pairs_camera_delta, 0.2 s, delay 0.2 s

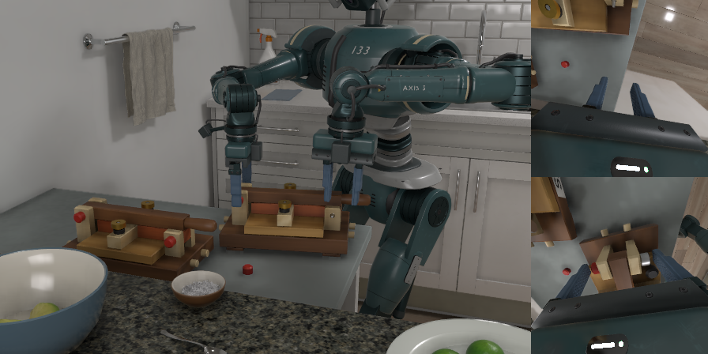R -52 33 1304, 0 95 31, 15 -30 94, 110. L 143 36 1103, -2 94 33, 95 12 -29, 41. Base. Camera 543, -1 -95 -31

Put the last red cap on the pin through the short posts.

R: position x=+0 y=-16 z=-5 rotation rx=+0.1 ry=+0.0 rz=-0.1 | L: position x=-35 y=+26 z=+2 rotation rx=+1.8 ry=+21.6 rz=+19.8 grip=+1 | base forward=+0 left=+0 turn_left=+0.0
